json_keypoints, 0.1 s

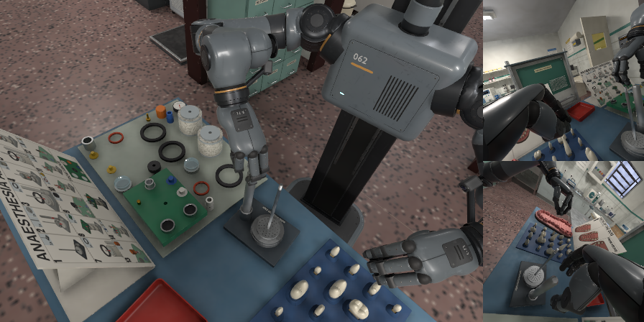R 509 -109 229, -3 0 -100, 48 88 -1, 49, tips 17 14 123, 27 80 125, 6 80 125, -13 40 66. L 529 178 235, 23 -53 -82, -84 31 -44, 0, tips 16 -38 123, 24 -49 124, 6 -50 124, -13 -51 121. Base. Camera 849 101 723, -53 -35 -77, -62 78 7
{"right": {"points": [512.0, -109.1, 348.6, 492.1, -139.6, 229.2, 525.2, -79.1, 228.1], "thumb": [16.8, 14.2, 123.3], "index": [26.5, 79.6, 124.7], "middle": [5.6, 79.8, 124.6], "ring": [-13.1, 40.1, 66.3]}, "left": {"points": [501.7, 241.2, 333.6, 520.6, 181.2, 231.0, 537.5, 174.9, 239.7], "thumb": [15.7, -38.1, 123.2], "index": [23.6, -48.9, 124.3], "middle": [5.6, -50.0, 124.0], "ring": [-13.0, -51.5, 121.0]}, "base": [0.0, 0.0, 0.000]}

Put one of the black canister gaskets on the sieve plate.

{"right": {"points": [529.3, -154.5, 348.2, 501.5, -198.1, 229.6, 538.7, -109.1, 227.4], "thumb": [16.8, -2.8, 123.3], "index": [28.5, 95.6, 124.7], "middle": [5.6, 95.8, 124.6], "ring": [-13.4, 40.9, 65.5]}, "left": {"points": [502.1, 240.3, 333.6, 521.0, 180.4, 230.9, 537.8, 174.1, 239.7], "thumb": [15.8, -41.2, 122.4], "index": [23.6, -50.7, 124.2], "middle": [5.6, -49.9, 123.3], "ring": [-13.5, -52.1, 121.1]}}
